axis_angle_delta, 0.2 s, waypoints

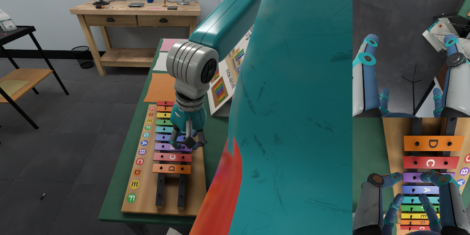R 219 -306 88, 0 -1 -100, 95 -30 0, 44, tips 0 -29 124, 29 0 123, 0 29 123, -29 0 123. L 485 271 508, -1 -1 -100, 0 -100 1, 126, tips 0 73 123, 73 0 123, 0 -73 123, -73 0 123. Base. Head -60 45. Camera 117 -71 424, 35 -61 -71, -87 -50 0

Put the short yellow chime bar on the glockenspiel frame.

right position: -2.4 -3.8 0.0; gripper: 4.4; index: 0.0 0.0 0.0; middle: 0.0 0.0 0.0; ring: 0.0 0.0 0.0
left position: 0.0 0.0 0.0
base: 0.0 0.0 0.0
head: 0.0 -0.1
